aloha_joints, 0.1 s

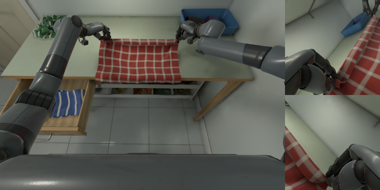R joints 64 57 -83 76 44 -9 47, 770 -209 892, 34 16 -93, 84 39 38, 0, tips 16 42 122, 24 54 126, 6 53 124, -13 48 121. L joints 39 29 -12 70 66 -53 -36, 754 208 890, 28 -24 -93, -71 61 -37, 0, tips 15 -51 121, 25 -61 125, 6 -66 124, -14 -59 121. Torso joints 633. Base. Head 0 60. Camera 118 0 1371, 50 0 -87, 0 -100 0
[0.685, 0.506, -0.203, 1.222, 1.151, -0.933, -0.623, 0.00, 0.015, -0.051, 0.121, 0.025, -0.061, 0.125, 0.006, -0.066, 0.124, -0.014, -0.059, 0.121, 1.110, 1.001, -1.451, 1.331, 0.762, -0.156, 0.822, 0.00, 0.016, 0.042, 0.122, 0.024, 0.054, 0.126, 0.006, 0.053, 0.124, -0.013, 0.048, 0.121, 0.633, 0.000, 0.000, 0.000, 0.002, 1.051]

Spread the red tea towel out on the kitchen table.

[0.627, 0.535, -0.191, 1.353, 1.123, -0.967, -0.546, 0.00, 0.021, -0.072, 0.110, 0.024, -0.046, 0.119, 0.006, -0.061, 0.122, -0.014, -0.059, 0.121, 1.074, 1.081, -1.390, 1.460, 0.707, -0.214, 0.855, 0.00, 0.020, 0.065, 0.111, 0.022, 0.035, 0.117, 0.006, 0.045, 0.120, -0.013, 0.048, 0.121, 0.633, 0.000, 0.000, 0.000, 0.001, 1.051]
